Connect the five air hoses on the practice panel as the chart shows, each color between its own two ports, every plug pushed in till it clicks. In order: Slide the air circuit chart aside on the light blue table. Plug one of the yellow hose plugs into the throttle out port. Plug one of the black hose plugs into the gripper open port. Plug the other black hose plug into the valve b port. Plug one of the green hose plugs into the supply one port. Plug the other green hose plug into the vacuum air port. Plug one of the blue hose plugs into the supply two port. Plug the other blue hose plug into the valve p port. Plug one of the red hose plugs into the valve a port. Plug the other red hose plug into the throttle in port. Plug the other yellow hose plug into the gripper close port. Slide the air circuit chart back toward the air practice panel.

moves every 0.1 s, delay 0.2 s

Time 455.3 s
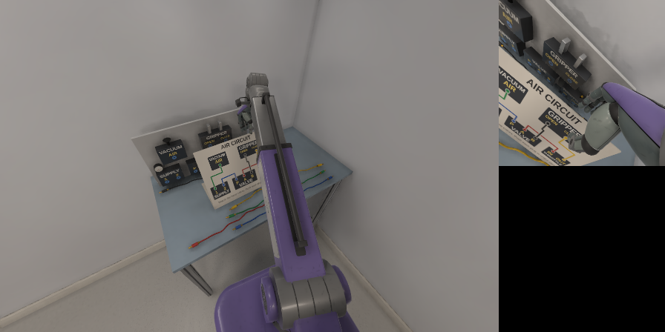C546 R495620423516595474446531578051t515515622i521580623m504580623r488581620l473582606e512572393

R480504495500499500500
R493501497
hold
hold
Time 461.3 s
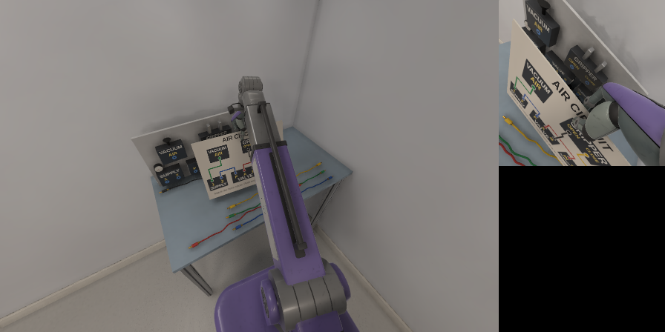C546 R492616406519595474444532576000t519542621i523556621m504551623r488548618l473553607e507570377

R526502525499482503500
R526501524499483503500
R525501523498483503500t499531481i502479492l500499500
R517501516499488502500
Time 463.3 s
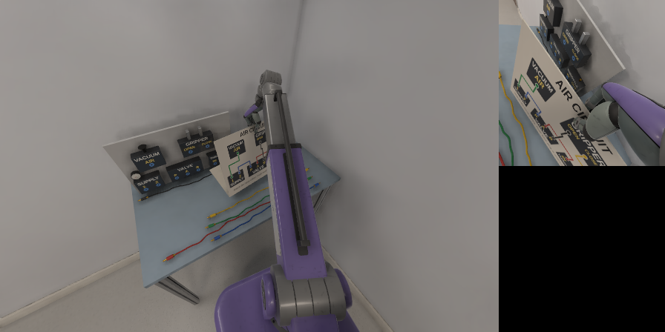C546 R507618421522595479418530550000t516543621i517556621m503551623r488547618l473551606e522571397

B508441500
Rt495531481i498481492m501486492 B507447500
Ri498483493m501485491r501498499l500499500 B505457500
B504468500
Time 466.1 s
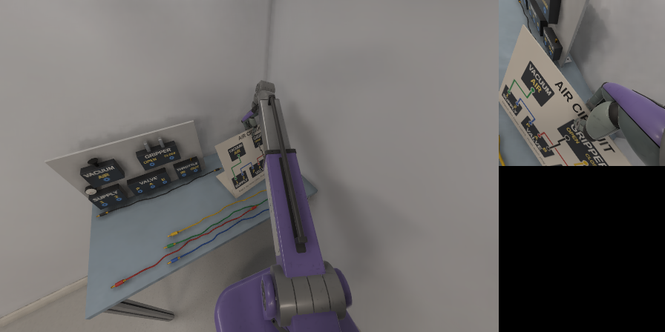C546 R503633435522595478418530549000t515542621i517556621m504551623r489547618l473551606e519583411

hold
R501499498502500501500t497532481i500482493
hold
hold
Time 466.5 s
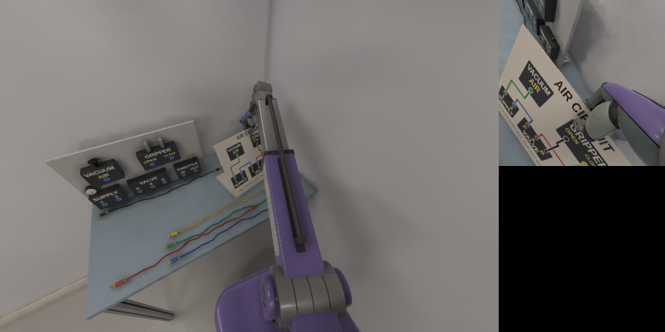C546 R502634437523595478419531549000t516542621i521556621m504550623r487547618l473552606e517584413

R500500499t497517492i500491497m501493496r501497498
Rt500501500i501500500m500501500r500501500
Rt500499500
Ri500501500l500501500
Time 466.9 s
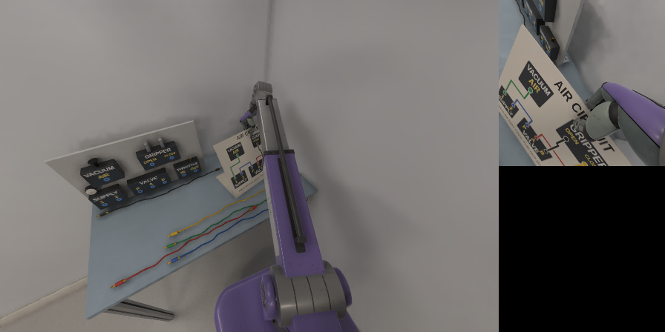C546 R502634437522595478419530550000t516541621i520556621m504550623r487547618l473552606e518584413

R501499499500500500500m500500499r500501500l500502500
Rt499499499m500501499l500502500
Rt499495499i500504500m500505499r499507501l500506501
Rt499490500i500511501m500514501r500513501l498511501
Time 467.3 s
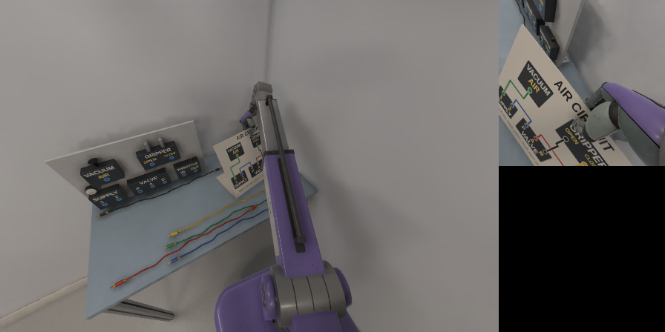C546 R502634437522595479419530550001t516539622i521558622m504553623r487549618l473552607e518584412

Rt499488500i500514501m500513500r500515501l500515501
Rt499488501i500514501m500514500r500516500l500513500
Rt500491501i500510501m500509500r501512500l500511500
Ri500505500r501509500l500507500
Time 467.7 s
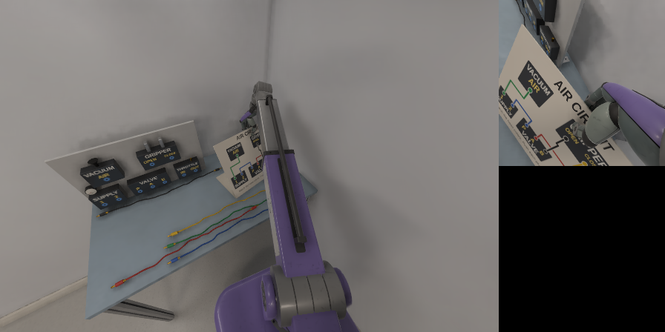C546 R502634437522595479419530550019t515531621i521567623m504564623r487560619l472563608e518584413

Rt500497500i500501500
Ri500498500l500502500
hold
Ri500497500l500501500
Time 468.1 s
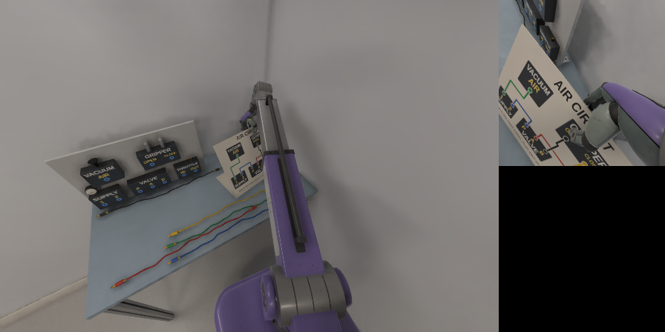C546 R502634437522595479419530550037t515522622i521576623m504573623r488573619l472574608e518584413

R500491500
R499477501
R498466502
R498462503
R498470502
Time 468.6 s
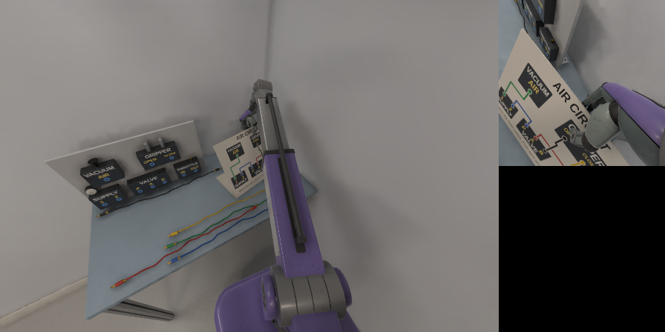C546 R501630437522595479419530550036t515522622i521573623m504573623r488573619l472575608e517581413

R499484501
hold
R501499499
hold
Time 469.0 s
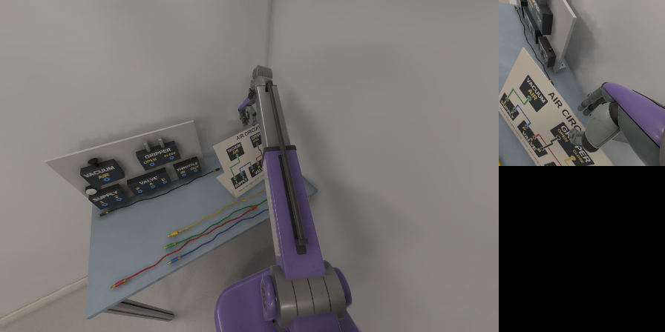C546 R500619439522595479419530550036t515522622i521573623m504573623r488573619l472575608e516571415

hold
Rt500496501i500505500m500497499r500499500
Rt500487502i499515500m501487493r500489497l501496500
Rt500476501i496524497m501476483r501471484l504478496
Rt500474500i495525496m502469468r502465473l507465482
Rt500479498m502476471r504470465l508464467
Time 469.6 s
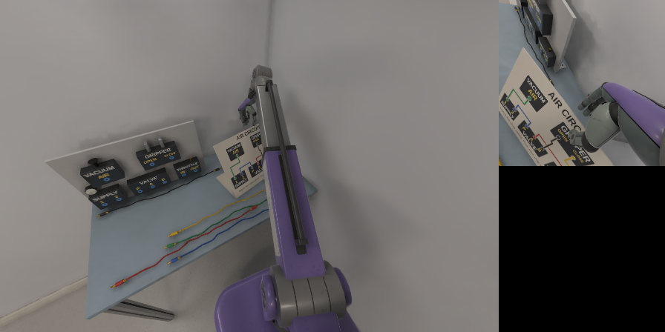C546 R500619439522595479419530550040t515518623i521578623m504569622r488571619l472575608e516571415

Rm501489485r503484473l505479470
Rm500496493l503491479
Rm500499496l502498494
R502499496500501501500t500502500i500498500r500499497l502499495
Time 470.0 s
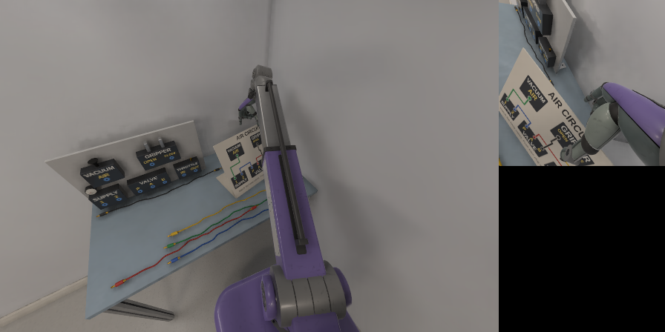C546 R500619439522595479419530550063t515492622i516602619m506538590r491533584l480535581e516571415

R505500482499506504500t500506500i500495501
R510501466498511507500t500509500i499492502
R512502455497514508500t500510500i499491503
R512502454497515509500t500509499i499491500l501500500
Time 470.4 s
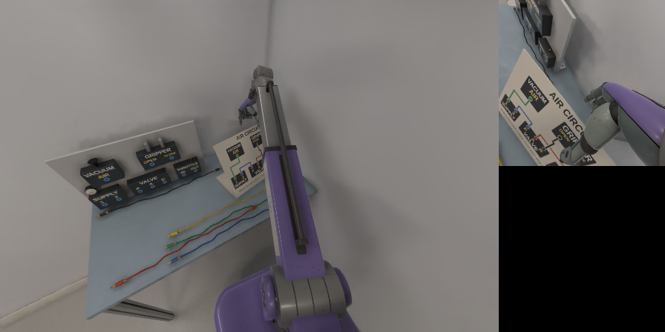C546 R501619436520595478420529552061t515492622i516601619m506537587r491531578l481533572e518572412

R512503454498515509500t500511492i500489493
R512503458498514509500t500511487i500489487
R508502472498509506500t501509487i502489485
R503500489499504502500t501509491i502490490
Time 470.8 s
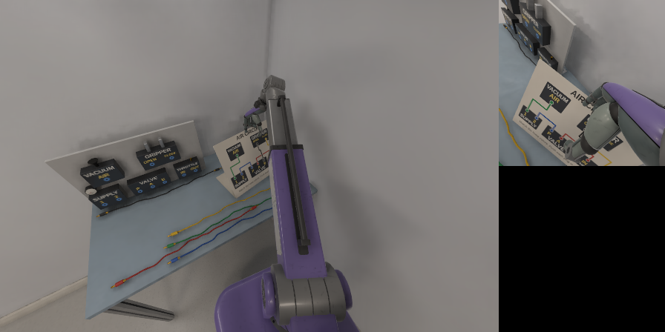C546 R505621416501596472430520568039t515507618i515587618m506537587r491531578l481532571e529577387

Rt501509494i502490495
Rt501511496i501490499
Rt501511497i500494499
R501499499t501510498i501495499
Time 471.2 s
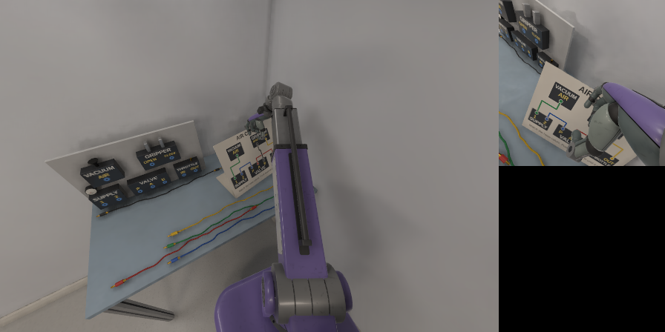C546 R506621411496596472434519572024t516517607i517576606m506537586r491531578l481532571e530577384

Rt501502499i501495499 B499501500
Rt500500499 B498506500
Rt500499500 B495514500
Rt500502500 B492523500
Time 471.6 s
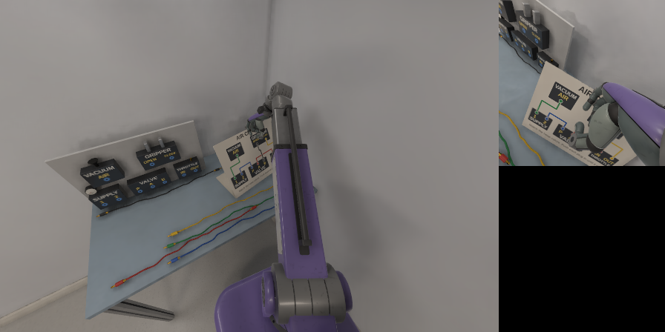C546 R506621411496596471434519572009t517528604i518568605m506537586r491531578l481532571e530577384

Rt500501500i500498500 B489531500
Rt501504499i501494498m500499498r500500497l501499498 B487537500
Rt500502500i499500500m500500501r500501500l501500500 B484544500
Ri499502500m500500501 B482550500
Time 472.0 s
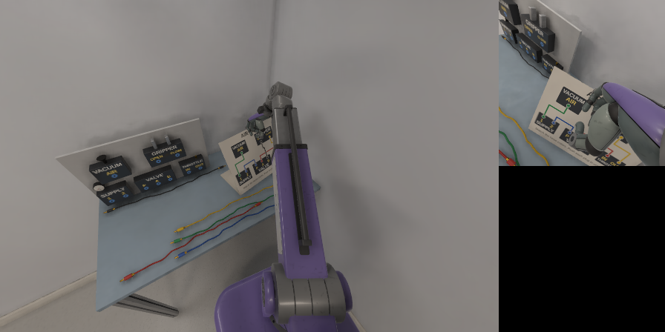C546 R506621411496596471434519572008t517528604i518565605m506537586r491531578l481532571e530577384

Rr500500501 B481554500
B480558500
B479561500
B478563500
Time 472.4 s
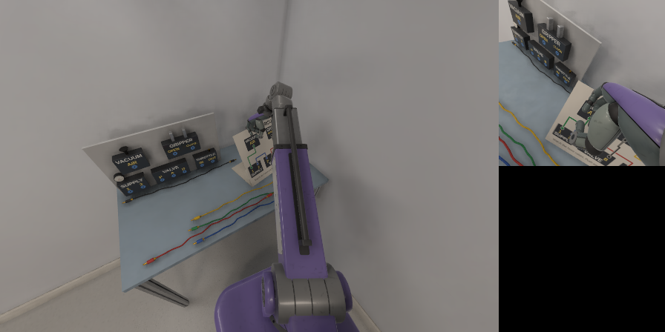C546 R506621411496596471434519572005t517531604i518565604m506536587r491532578l482532570e530577384

B477563500
B477563500
B479560500
B480558500
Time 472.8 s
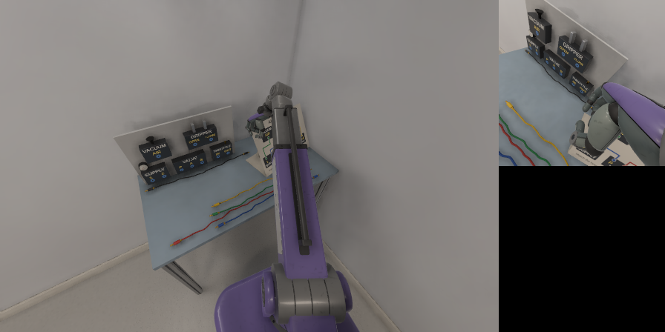C546 R506621411496596471434519572006t517531604i518566605m506536587r491531578l482532570e530577384

B480555500
B482549500
B484544500
B487537500
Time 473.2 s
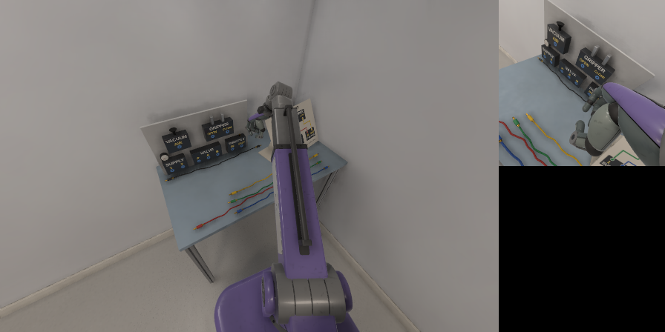C546 R507621411496596471434519572006t517531604i518566605m506536587r491531578l482532570e530577384

B489531500
B492522500
B495515500
hold
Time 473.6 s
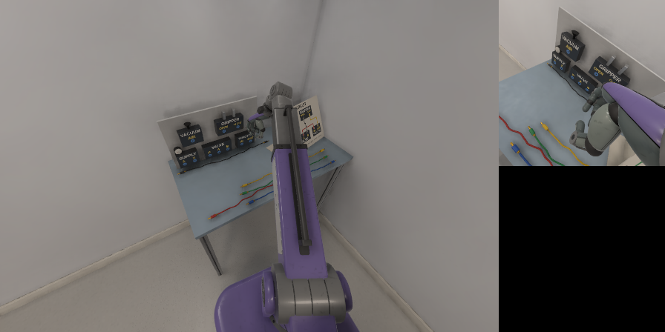C546 R507621411496596471434519572006t517531604i518566605m506536587r491531578l482532570e530577384

hold
hold
hold
hold
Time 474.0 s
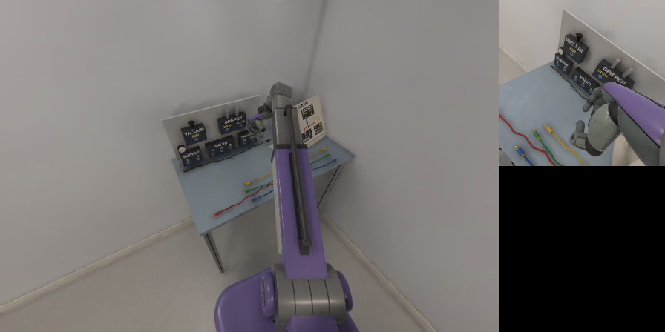C546 R507621411496596471434519572006t517531604i518566605m506536587r491531578l482532570e530577384

R501520497500503502500
R501540495499506504500
R501552493499508505500
R501552493499508505500
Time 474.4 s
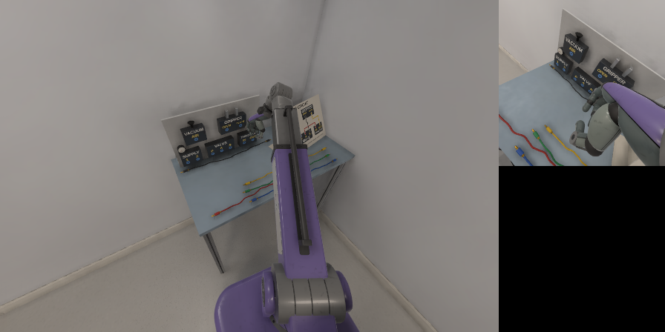C546 R506623411495596471434518573006t517530604i518566605m506536587r491531578l482532570e530580384

R501552493500508506500
R501551493500508505500
R500551493500508505500
R501551493500508505500
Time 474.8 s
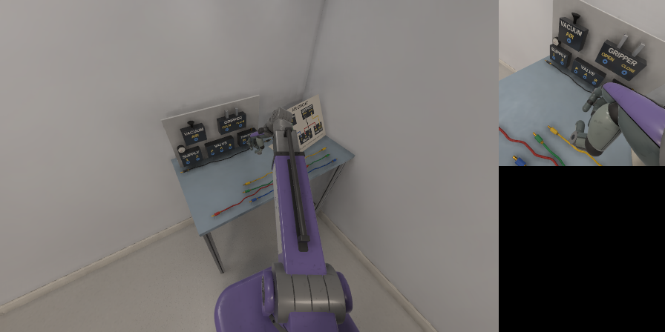C546 R506645409485594471441515580006t517530604i518566605m506536587r491531578l482532570e533599378

R501551493501508505500
R501551493501508505500
R500549494501508505500
R501545494500507504500
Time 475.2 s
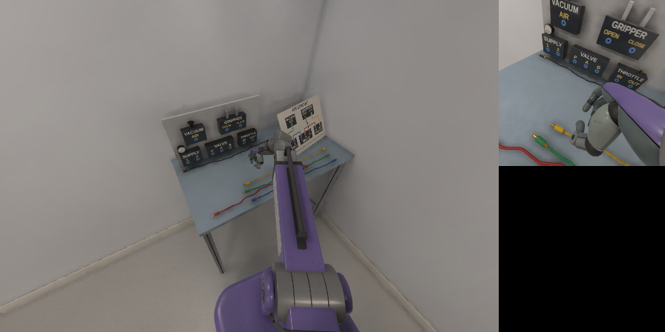C546 R506666406475593473449511586006t517530604i518566605m506536587r491531578l482532570e535618373

R501529496500505503500
R501514497
hold
hold
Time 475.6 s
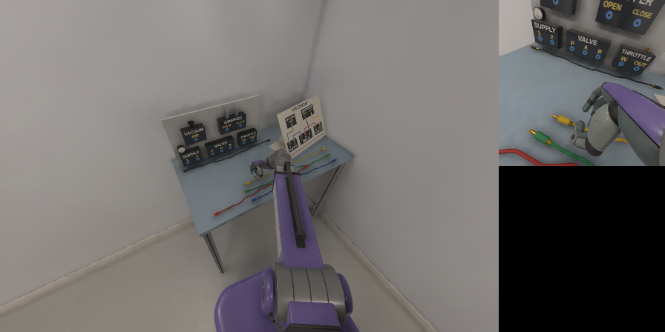C546 R506683404466591475457508590006t517530604i518566605m506536587r491531578l482532570e536634368

R500499500
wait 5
R500500500
hold
hold
hold
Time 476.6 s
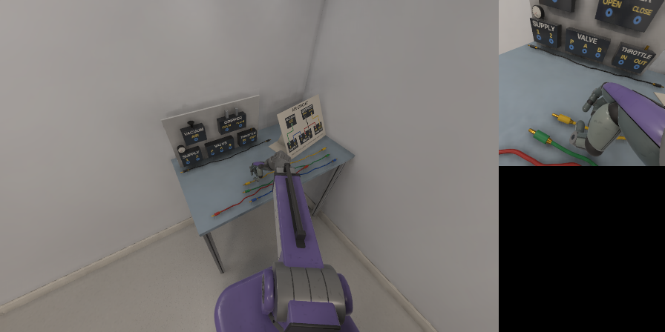C546 R506684404466591476457508590006t517530604i518566605m506536587r491531578l482532570e536635368

R490510495498498497500
R481520491496496495500
R480523491496496495500
R487519493497497496500
R493515495498499498500
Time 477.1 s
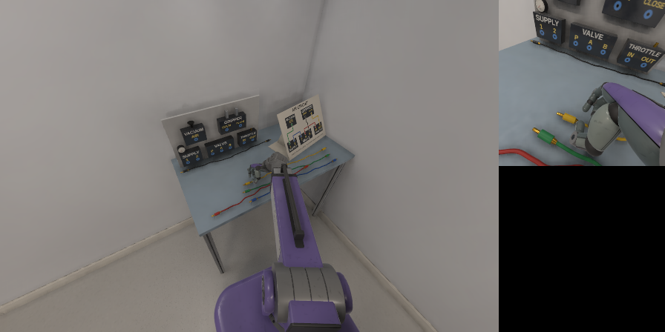C546 R502688402470591473455512589006t517530604i518566605m506536587r491531578l482532570e532637368

R496512497
R498507499
R500504499i500501502
Rt500503500i500499502
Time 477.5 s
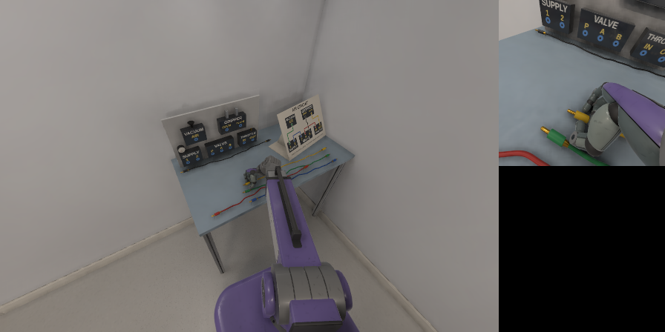C546 R498695400474591469454516587005t517530604i518564603m506536587r491531578l482532570e528641368

Rt500505500i500498502
Ri500498502
Rt500504500i500498502
Rt500501499i499500502
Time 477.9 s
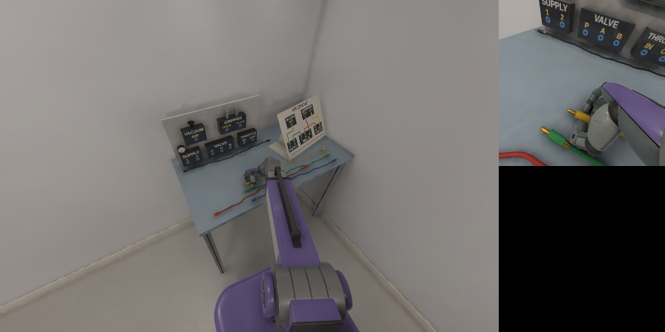C546 R498696401473591469454516587000t517533604i519560602m506536587r491531578l482532570e528642368

Rt501506496i501495499m500499496r500499496l501500498
Rt502512493i502491496m500498496l502499496
Rt502513493i502490495m500498496r500499496
Rt501514493i501488494m501498496r500499496l502499496
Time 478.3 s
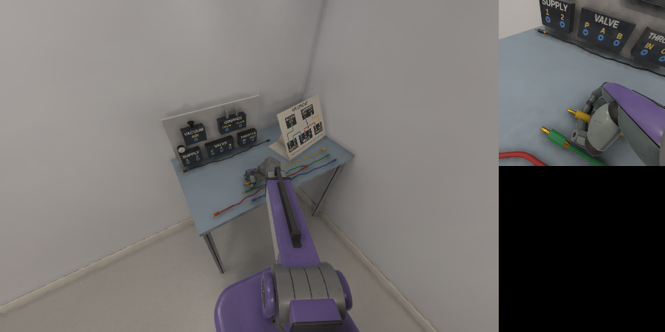C546 R498696401474591469454516587000t517534604i519559602m506536586r491531578l482532570e528642368

Ri501488494m501498496r500499496l501499496
Rm501499496r500499496
Rm500499496r500499496l501500496
Rt502514492m500499496r500499496l501500496
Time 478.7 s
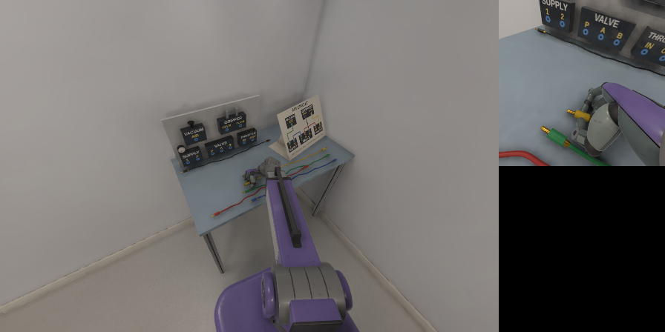C546 R498696400474591469454516587000t518536604i522558602m507534581r492530573l483531565e528642368

R500500500m500499496r500499496
R500495501m500499496r500499496l501500497
R500487503500502501500m500499496r500500496
R498477512502508503500t502512493i502489494m500500496r500500496l500501498
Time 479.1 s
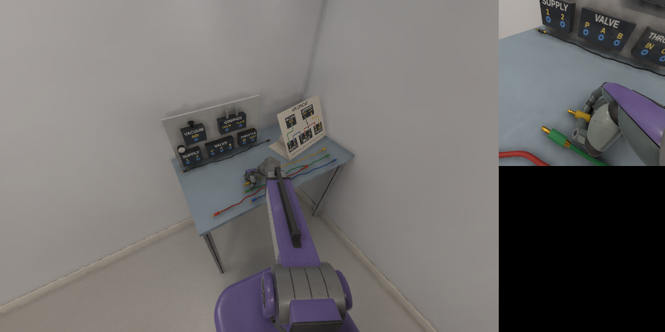C546 R498696400474591469454516587000t517536604i519558603m507532576r492529569l483530560e528642368

R496473522503514504500t501507495i501493496
R497476529502518503500t501506496i501495497m500500497r500500497
R499484531500520502500t501507496i501493496m500500498
R501490532498521501500t502509495i502491495
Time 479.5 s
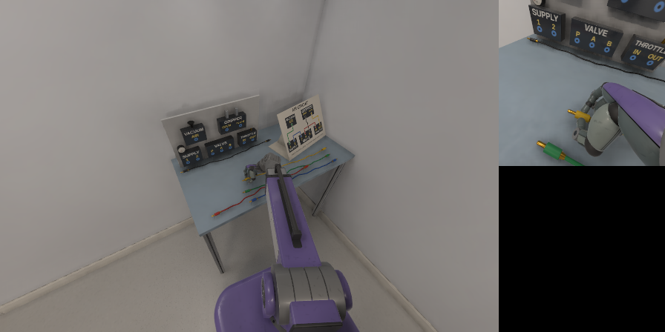C546 R497688405468591474462513592000t517536604i519559603m507532572r492528565l483531557e527636369

R502494531497520500500t502510494i502489494
R502495531496520499500t502512493i503488493
R503495530496520499500t502513492i503487492
R504495530497521500500t502514492
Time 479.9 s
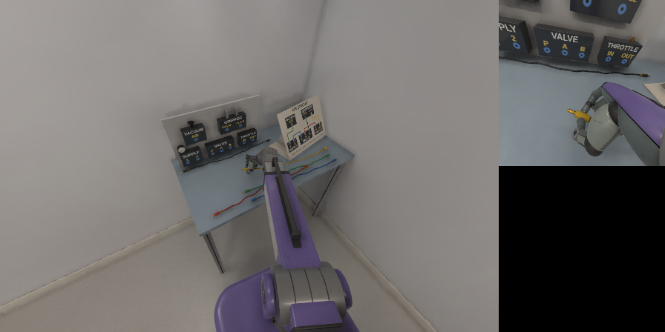C546 R497683418461590481489515598000t518536604i519559603m507532570r492528564l483531557e524633375

R505496530497521500500
R506497530496520501500
R507497530496520501500
R509498530496520501500
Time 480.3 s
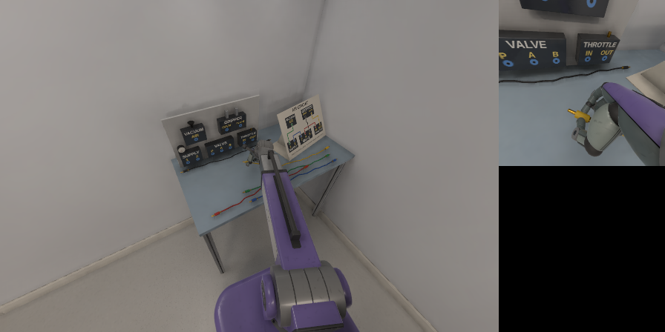C546 R498682431456589488517521596000t518536604i519558603m507532570r492528564l483531557e521631384

R510498530496520501500
R512499530496520502500
R512500530496520502500
R512500530496520503500
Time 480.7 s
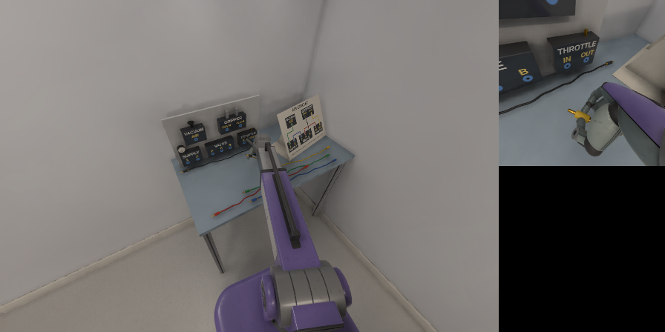C546 R501681444452588495542528586000t518536604i519558603m507532570r492528564l483531557e519629395

R512500531497520503500
R513501533497520503500
R513502535497520503500
R512503536497520503500
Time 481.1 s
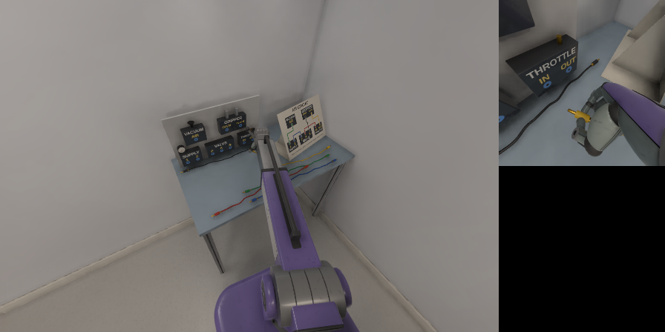C546 R506681456448586504563534570000t518536604i519558603m507532570r492528564l483531557e519629407

R510503533498518502500t501513492i503487491
R507502522499512502500
R504500510500506501500
R502499502t502511493i503489492
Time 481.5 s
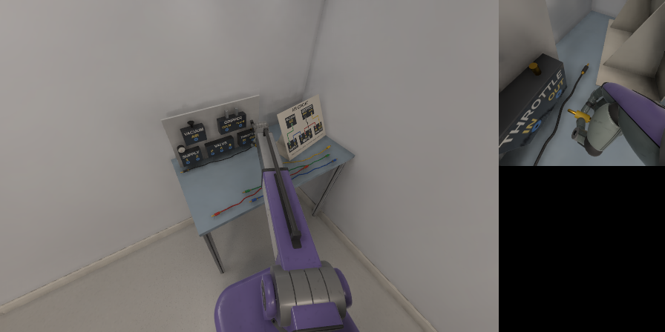C546 R511683472448584515578540548000t518536604i519558603m507532570r492528564l483531557e519630423

Rt501507496i502492495l501500500
R500499499t501505497i501494496
hold
hold
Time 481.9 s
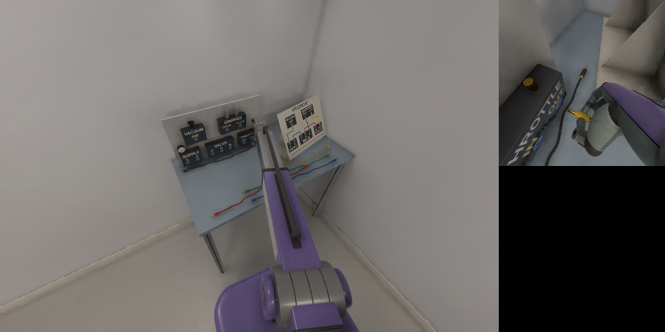C546 R511683474447583517579541545000t518536604i519558603m507532570r492528564l483531556e519630424

hold
hold
hold
hold
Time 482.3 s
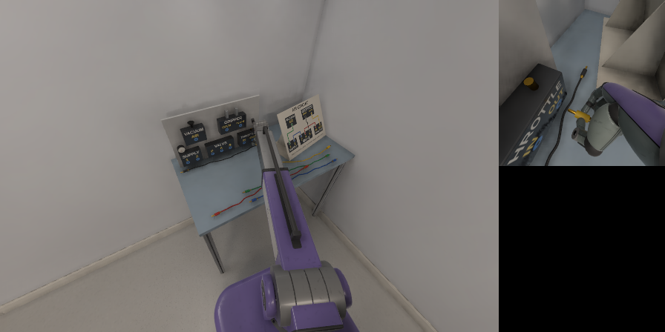C546 R511683474447583517579541545000t518536604i519559603m507532570r492528564l483531556e519630424

hold
hold
hold
hold
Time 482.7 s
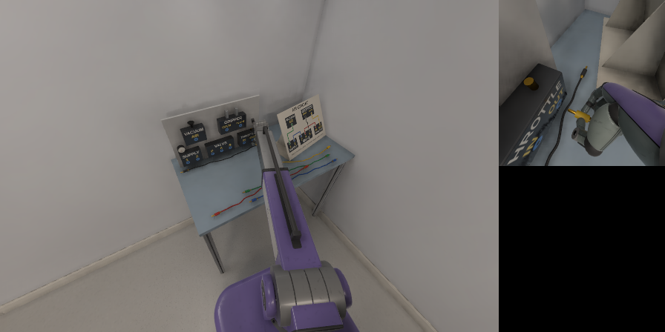C546 R511683474447583517579541545000t518536604i519559603m507532570r492528564l483531556e519630424

hold
R498499507498499499500
R496499513497498498500
R496499514
R497499508499499499500
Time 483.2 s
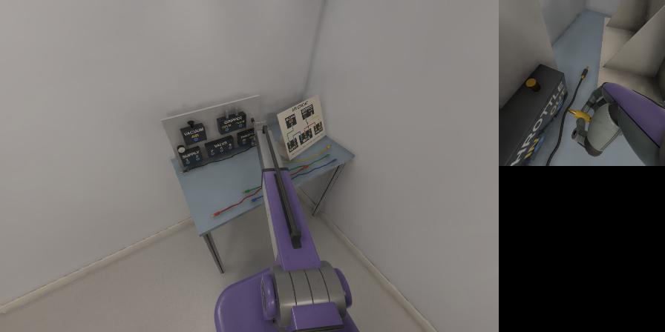C546 R511683476448584515579541545000t518536604i519559603m507532570r492528564l483531556e518630425

R497498505
R498498503
R499499502
R500499500t500505498
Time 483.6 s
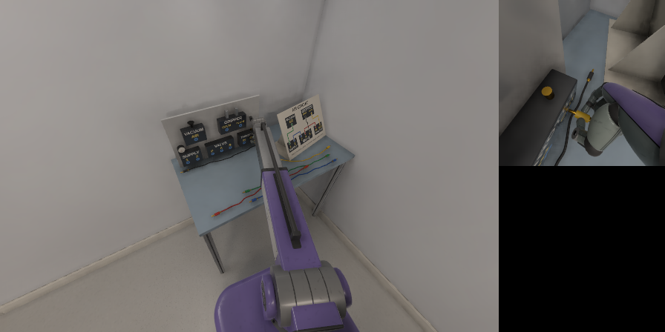C546 R509683479449585513579541546000t518536604i519559603m507532570r492528564l483531556e516629431

hold
hold
hold
hold
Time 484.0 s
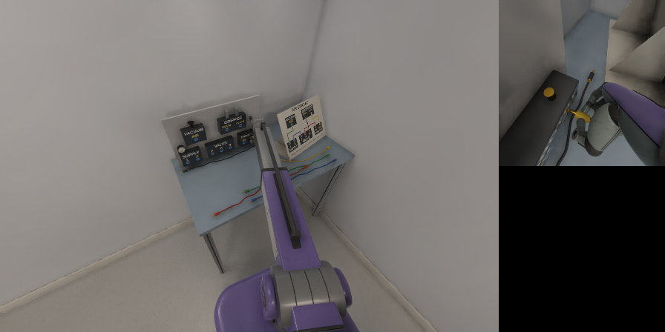C546 R509683479449585513579540546000t517535605i519559603m507532570r492528564l483531556e516629431

R499498501t501507496i502492495l500500501
R498498503t501509495i502490494
R497498504t502511494i503489493
R496499504t502513493i502487492l501500501
